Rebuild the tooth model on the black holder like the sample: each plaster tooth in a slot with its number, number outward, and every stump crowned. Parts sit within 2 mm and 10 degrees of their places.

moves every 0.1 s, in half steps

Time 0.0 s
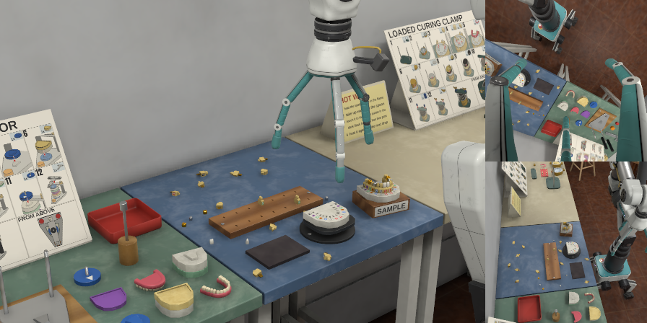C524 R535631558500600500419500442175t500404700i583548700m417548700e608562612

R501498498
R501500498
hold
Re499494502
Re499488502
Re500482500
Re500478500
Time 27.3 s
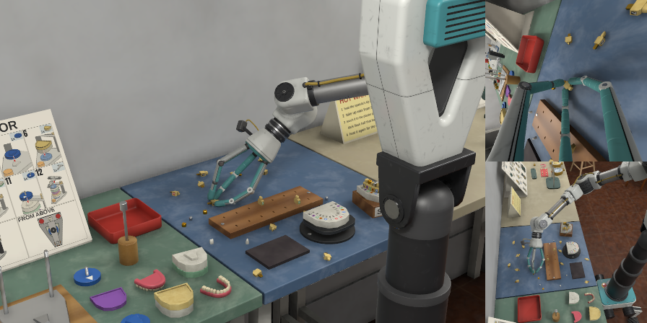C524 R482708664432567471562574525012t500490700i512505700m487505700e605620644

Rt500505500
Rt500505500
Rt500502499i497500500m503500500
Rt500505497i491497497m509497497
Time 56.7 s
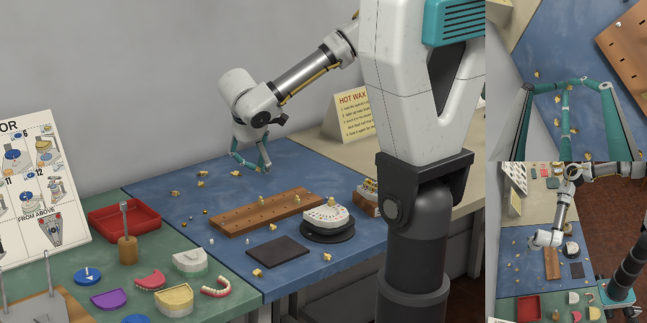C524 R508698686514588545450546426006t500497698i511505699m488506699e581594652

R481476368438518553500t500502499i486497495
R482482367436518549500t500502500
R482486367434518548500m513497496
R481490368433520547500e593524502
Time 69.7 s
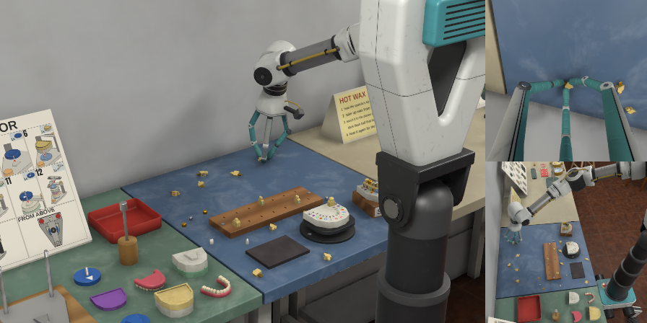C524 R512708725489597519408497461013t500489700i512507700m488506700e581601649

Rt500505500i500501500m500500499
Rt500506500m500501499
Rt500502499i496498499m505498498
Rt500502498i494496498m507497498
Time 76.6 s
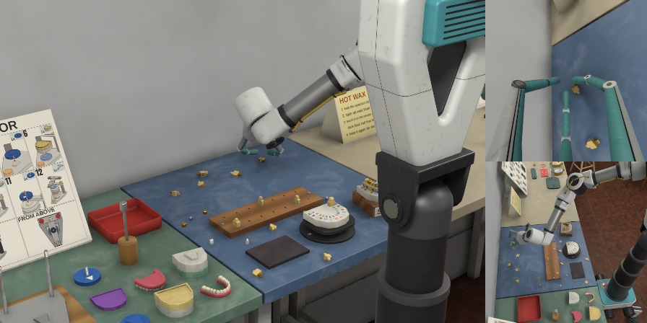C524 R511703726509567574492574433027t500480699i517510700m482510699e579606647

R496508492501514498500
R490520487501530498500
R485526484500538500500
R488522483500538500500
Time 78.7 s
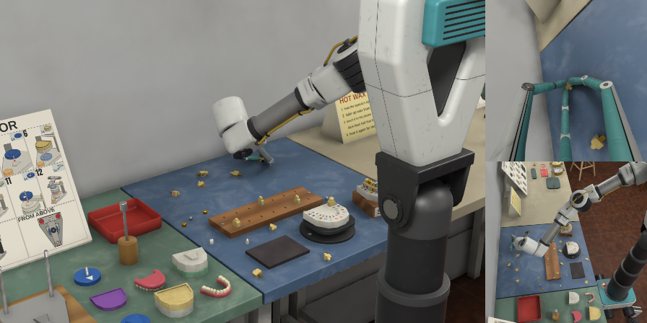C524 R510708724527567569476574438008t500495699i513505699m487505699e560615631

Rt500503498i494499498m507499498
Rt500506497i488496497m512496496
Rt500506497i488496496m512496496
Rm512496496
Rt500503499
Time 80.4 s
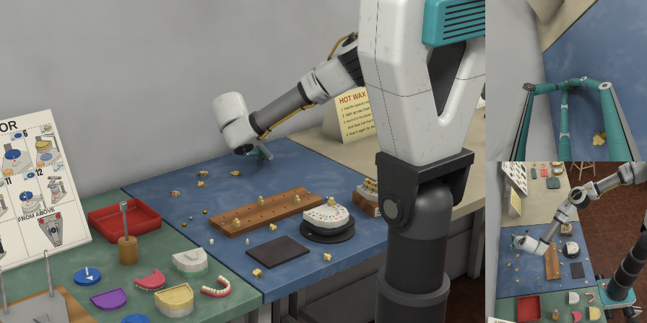C524 R510705724526567569476574437001t500500697i510505699m491500697e563613635

hold
hold
Rt500499501i494497498m505502500
Rt500496501i497499499m503504500
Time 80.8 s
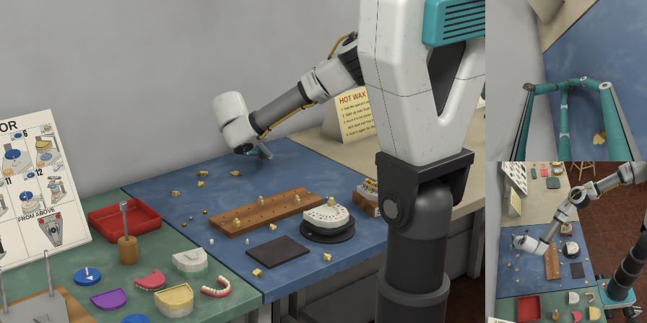C524 R510705724526567569476574437001t500501697i510505699m490500698e563612635

Rt500497501
Ri496499499m505502499
Rt500501500i494498498m507500498
Rt500502499i493497497m508499497
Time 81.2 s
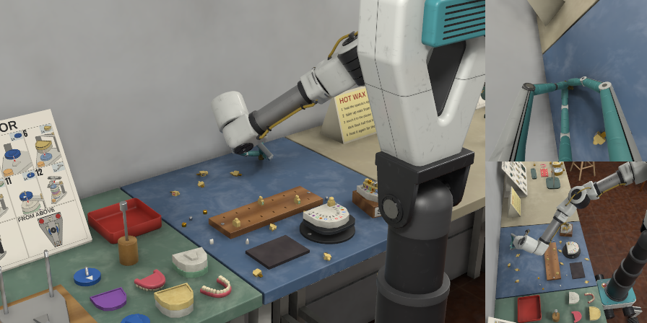C524 R510705724526567569476574437002t500499697i510505699m490502698e563612635

Rt500502499i492496497m509498497
Rt500502499i491496496m510498497
Rt500497501i497500499m504502499
hold
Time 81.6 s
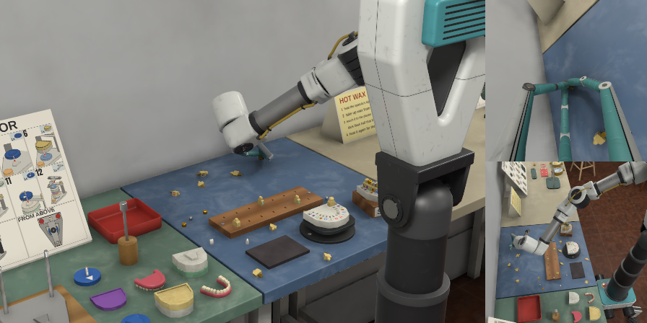C524 R510705724526567569476574437001t500500697i510504698m490502698e563612635

R502494497
hold
Rt500501500i494498498m507498498
R501496496t500504499i491496497m510496497
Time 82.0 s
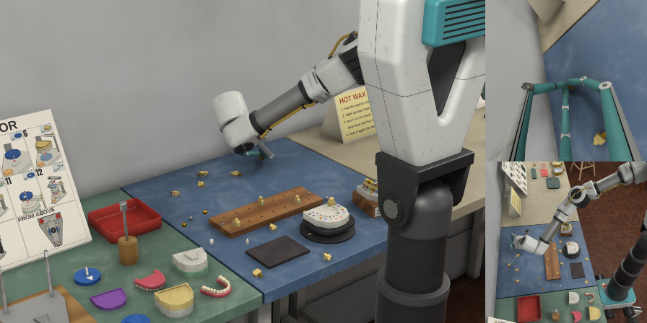C524 R510705724526567569476574437003t500498697i510504698m490504698e563612635

hold
Rt500498500i497500499m503501499
Rt500498501
R498490486495500504500
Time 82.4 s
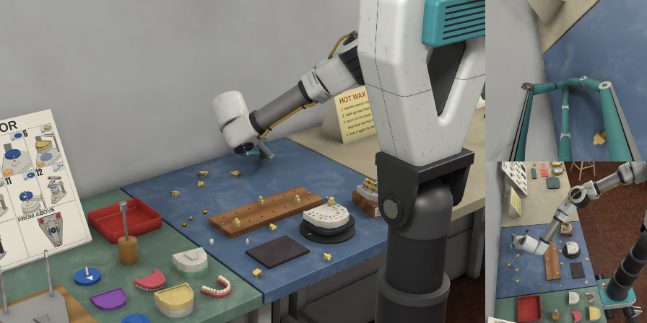C524 R510705724526567569476574437003t500498698i510504698m490504698e563612635

R496480472486500509500t500502499i494498498m507498498
R491470448470502517500t500505498i491496497m510496497
R486468425456504525500
R480468403444504531500t500498501i497501499m503500499
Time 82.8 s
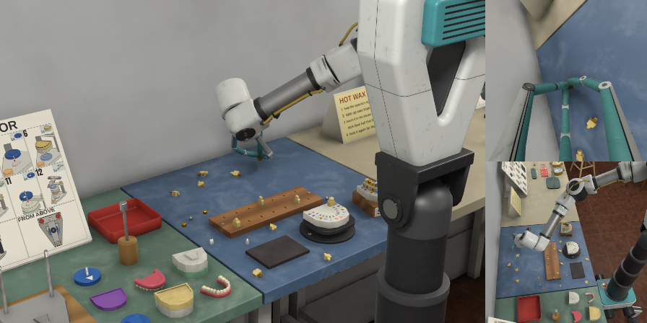C524 R509703716521578560470563428001t500500697i510503698m490503699e572607643

R476472388438504533500i497501499
R474476381434504535500
R472480377434506535500t500502499i494498498m507498498e564484528
R472484377434506535500t500505498i491496497m510496497e557494520
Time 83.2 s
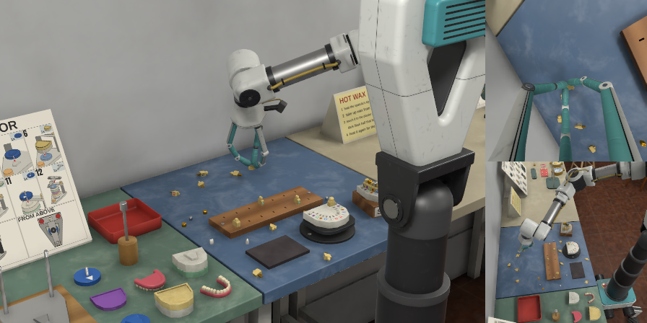C524 R504700696504596529459528413003t500498698i510504698m490504698e585602650

R472488377433506533500e549502511
R472490377433504533500t500502499i492497497m509497497e544512505
R472492377432504531500t500498501i497500499m503501499
R472494377430506533500
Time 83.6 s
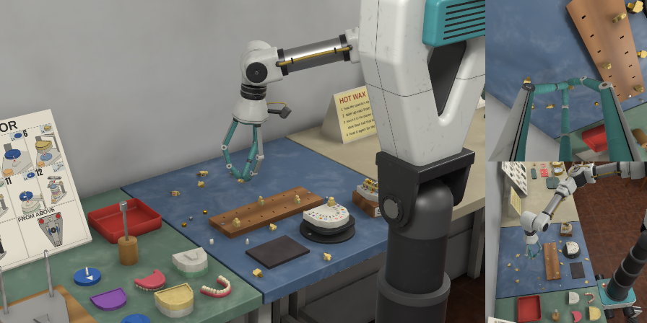C524 R498699674486599493455487412002t500498697i510504698m490503699e593603651

R472500377429506532500
R473504382430506530500t500502499i494498498m507498498
R475508386431504529500t500504498i491496497m510496496
R477514403441504526500t500504498
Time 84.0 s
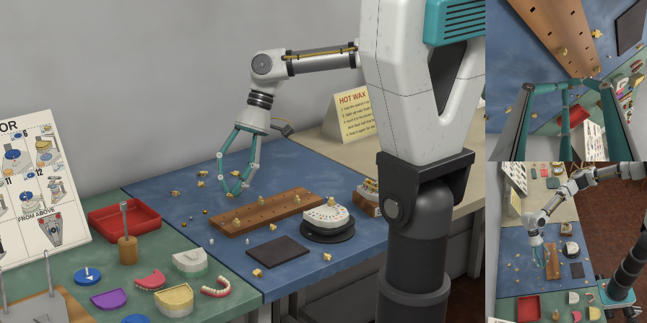C524 R492699653469585458458447426002t500499697i510504698m490503699e596611648

R483520425452502521500t500498501i497501499m503500499
R490516453469502514500
R495510474
Rt500502499i494498498m507498498
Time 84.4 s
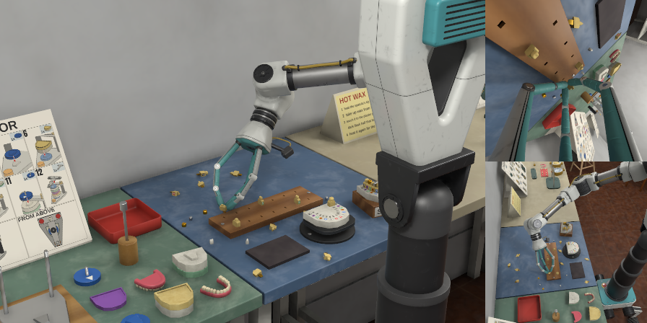C524 R489701642460570441463429440003t500497698i510505698m490503698e595617644

Rt500505498i491496497m510497497
hold
Rt500502499i492497497m509498497
Rt500498501i497500499m504501499
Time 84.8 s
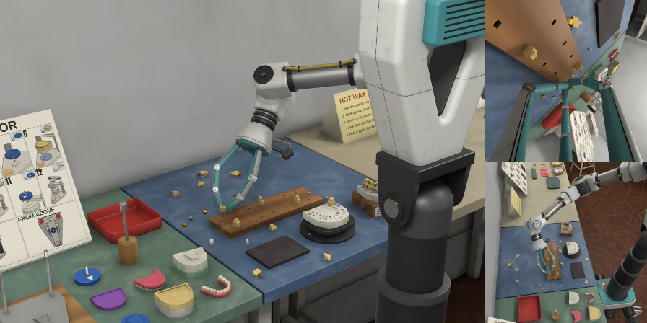C524 R489701642460570441464428440002t500499697i510504698m490503699e594618644

hold
hold
Rt500502499i494498498m506498498
Rt500504498i491496497m510496496
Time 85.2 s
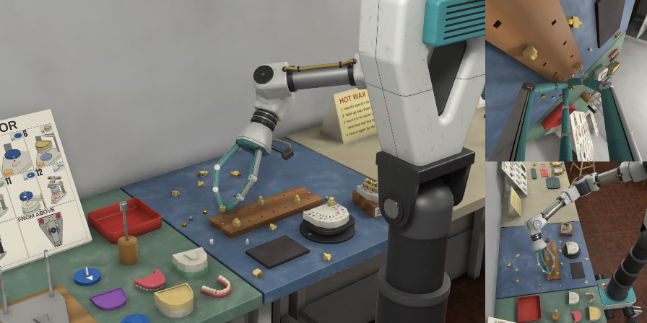C524 R489701642460570441463429440003t500498698i510504698m490504699e594618644

hold
R500498497t500498501i497500499m503500499
hold
hold
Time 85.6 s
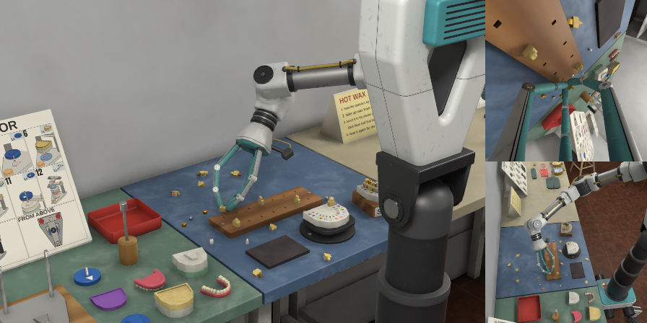C524 R489701642460570441463429440003t500497698i510504698m490503699e594618644

Rt500502499i493498498m507498498
Rt500505498i491496497m510497497
hold
Rt500499500i496500499m504500498
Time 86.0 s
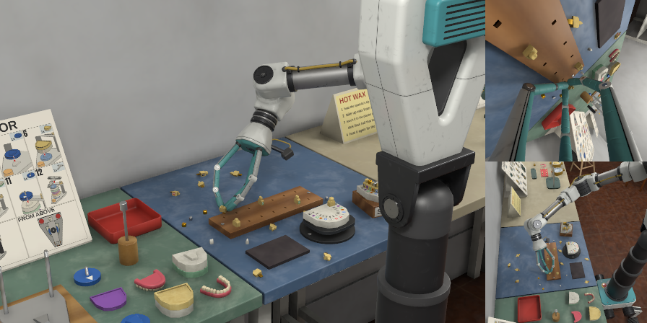C524 R489701642460570441463429440001t500499697i510503698m490503699e594618644

R500500497498500499500t500498501i497501500m503500499
hold
R498504499t500502500i494498498m507498498
R500506497t500504498i491496496m510497496
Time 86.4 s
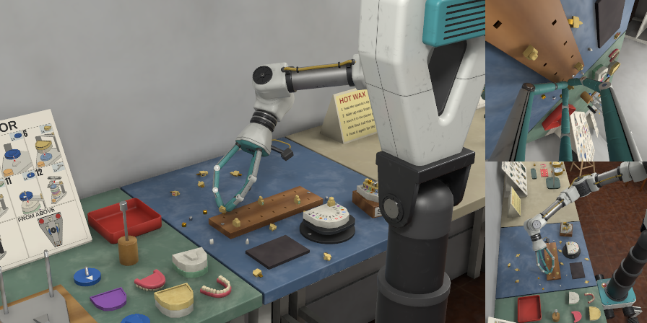C524 R489702642460570440463428441003t500498698i510504699m490503698e593618644

R501508498t500504498
R501508498500500500500t500498500i497500499m504500499
R501506498
R500504497t500498501
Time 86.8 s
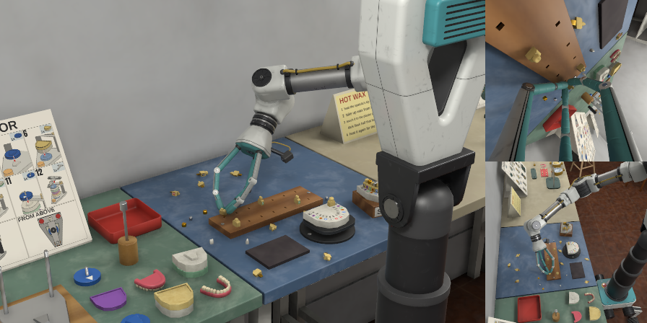C524 R489703642460569440463428441003t500497697i510504698m490504698e593618643

Rt500502500i494498498m507498498
Rt500505499i491496497m510496497
Rt500504498
Rt500502499i492497497m509497497
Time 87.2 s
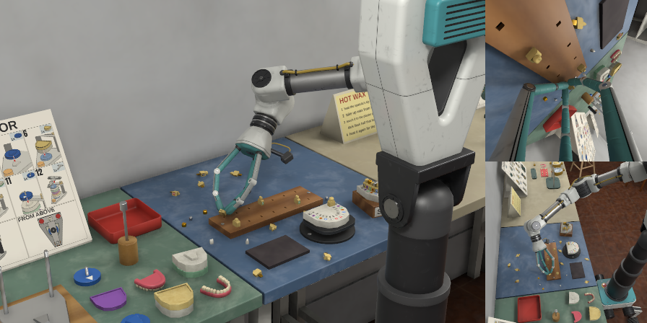C524 R489704642460569440463428441002t500499697i510504698m490504699e592619643

Rt500497501i497500499m503500499
hold
hold
Rt500503499i494497498m507497498
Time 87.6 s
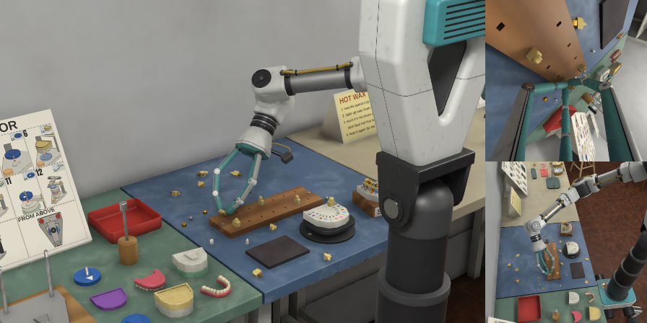C524 R489704642460569440463428441004t500497698i510505698m490504699e592619643

Rt500505498i491496497m510496496
R500500497
Rt500499500i495499498m505498498
Rt500498501i497500499m503500499
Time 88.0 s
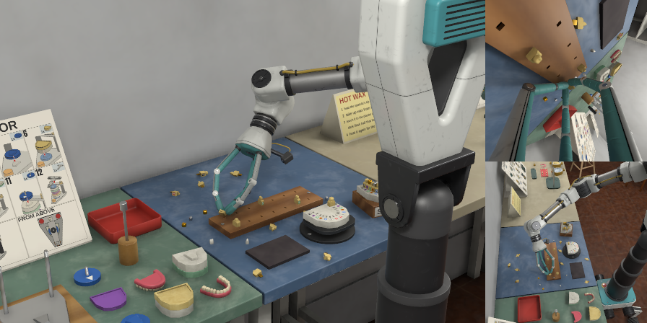C524 R489704642460569440463428441002t500499697i510504698m490504699e592619643

hold
Rt500503499i492497497m508497497
Rt500505498i491495497m510495496
Rt500504498
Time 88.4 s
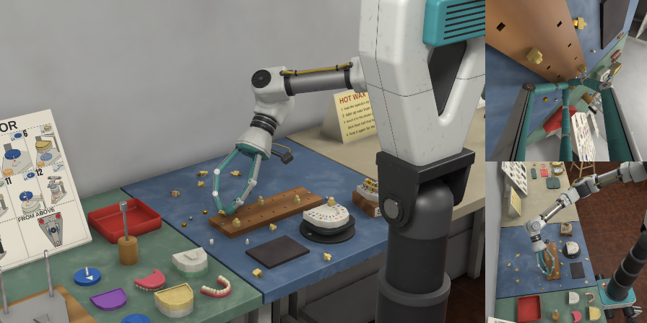C524 R489704642460569440463428441002t500499697i510505698m490504699e592619643

hold
Rt500497501i497500499m504500499
hold
hold
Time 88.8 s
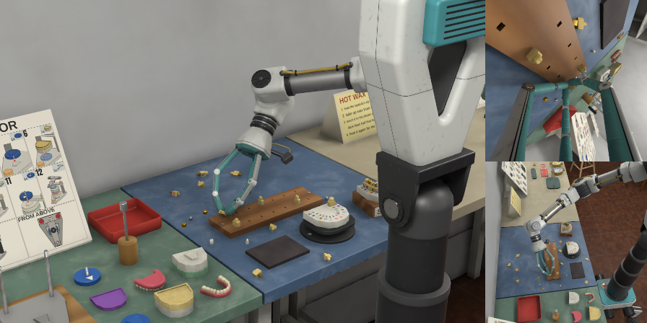C524 R489704642460569440463428441003t500498697i510505699m490504699e592619643

Rt500503499i492496497m509496497
R501494496t500505498i490495496m510495496
R501492496
Rt500499500i495499498m505499498
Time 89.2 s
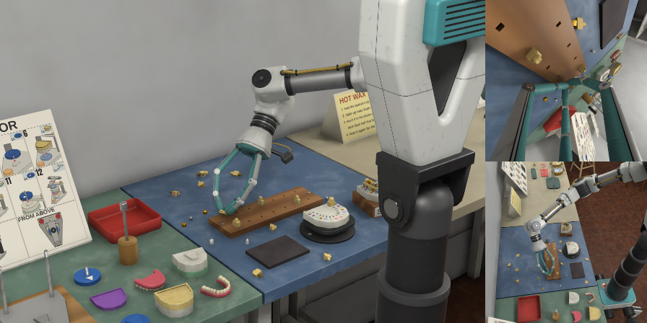C524 R489704642460569440463428441002t500499697i510504698m490503698e592619643

R498494496t500498501i497501499m503500499
R498498496
R498500496t500501500i495499499m506499499
R498502496t500505498i491496497m510496497
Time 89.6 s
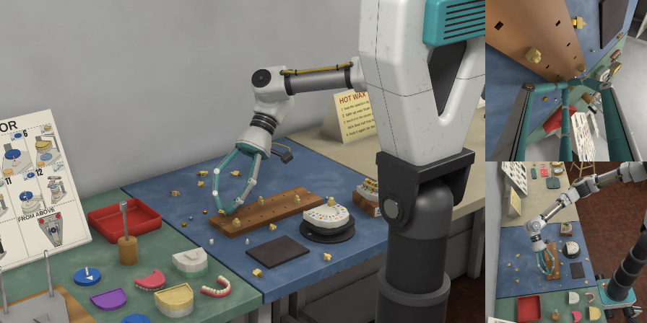C524 R489704642460569440463428441003t500498698i510505698m490504699e592619643

hold
hold
R500500497t500498501i497500499m503500499
hold
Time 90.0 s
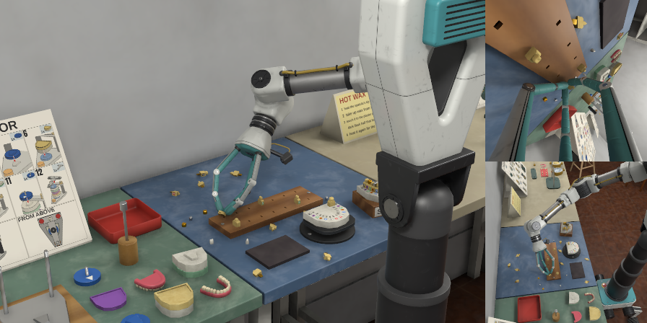C524 R488704642460569440463428441003t500498698i510505698m490504699e592619643

hold
Rt500503499i492497498m508497497
Rt500504498i491495497m510496496
hold
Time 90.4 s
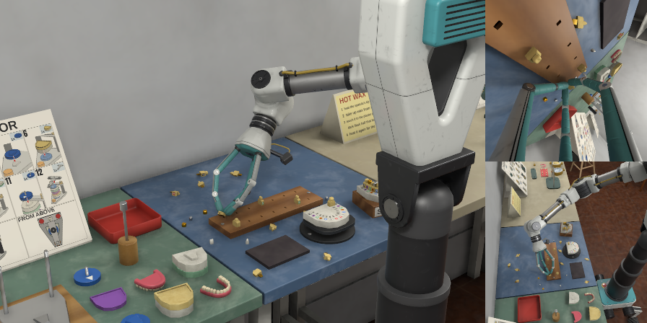C524 R488704642460569440463428441002t500499697i510504699m490504699e592619643

Rt500499500i495498498m506499498
Rt500497501i497500499m503500499
Rt500498501
Rt500501500i494498498m506498498
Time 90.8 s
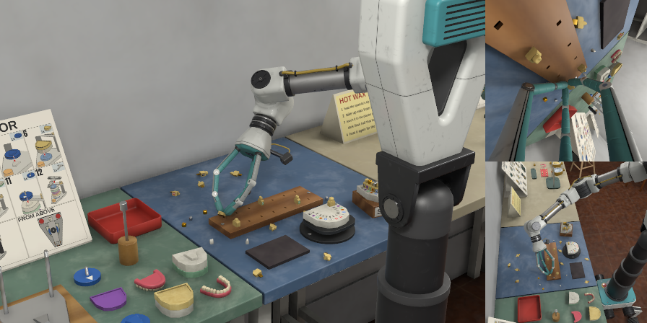C524 R488704642460569440463428441004t500497698i510505699m490504699e592619643

Rt500505498i491495496m510496496
hold
R500500497t500503499
Rt500497501i497500499m503500499
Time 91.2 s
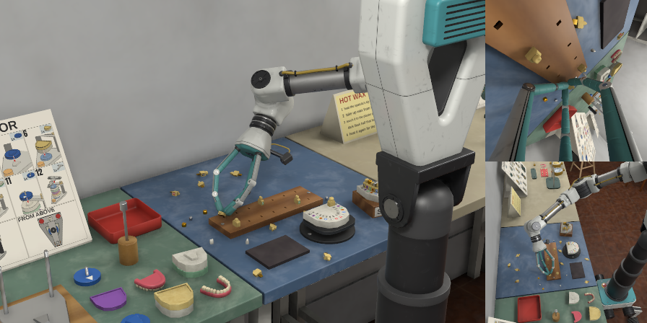C524 R488704642460569440463428441002t500499697i510504698m490503698e592619643

hold
Rt500498501
Rt500503499i492497497m508497497
Rt500505498i492496497m509496497
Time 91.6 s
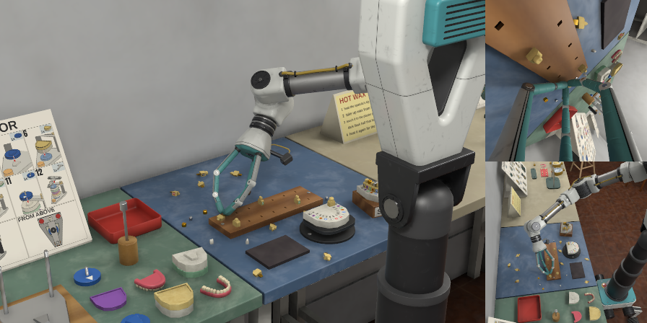C524 R488705642460569440463428441000t500498697i507504697m493503698e592619643

Rt500505498
Rt500500502i500500502m501500502
hold
Ri499499501m503499501
Ri496498500m505497499
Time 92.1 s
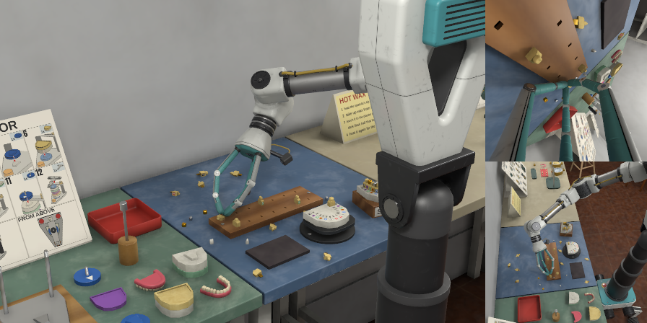C524 R488704642460569440463428441001t500497700i508505699m492504700e592619643

Ri496497500m506497499
Ri495497500
R501500498t500503499i496498498m505498498
Rt500505498i493496497m508496497
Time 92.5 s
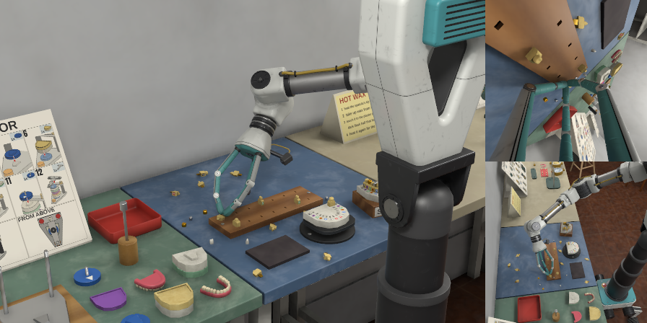C524 R488705642460569440463428441000t500497700i506504700m494504700e592619643

R500502497
hold
R501502496
hold
Rm507496497
Ri494496497
Rt500503499
hold
Ri495496498m506496497
Rt500502499
hold
R501490496t500498499i498498498m503498498
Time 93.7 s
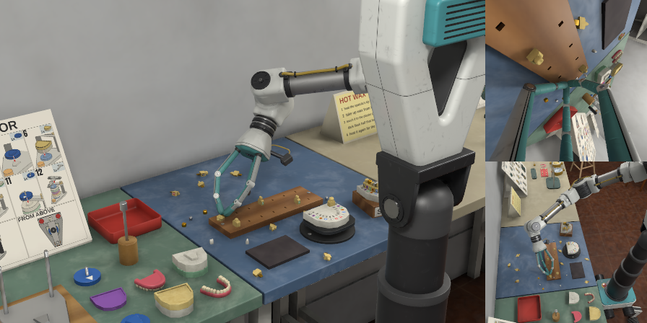C524 R488705642460569440463428441000t500498699i506505700m494504700e592619642

R501478496t500489500i505502499m495503499
R500468497t500483501i511506500m489507500e510484513
R497460498t500485501i511507501m489507501
R485460494514500491500i507504501
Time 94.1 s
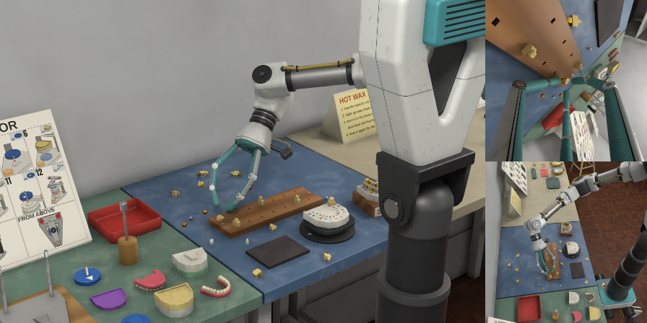C524 R488700642460570440463428441027t500480699i517511700m483511700e593617644

R470462487534500478500t500498500i502501500m498501500
R454464481548500469500
R448466476556500465500t500501500m500499500
R445468477560500463500i500499500
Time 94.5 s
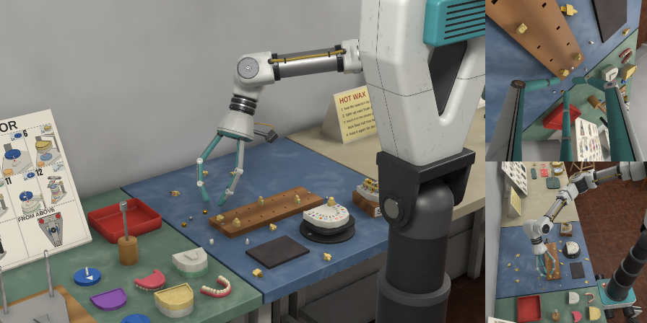C524 R482696641474588461453453425028t500479699i518511699m482511700e589610647

R444468478560500463500t500501500
R444470478560500463500e380446480
R446472479559500464500
R459478485546500472500
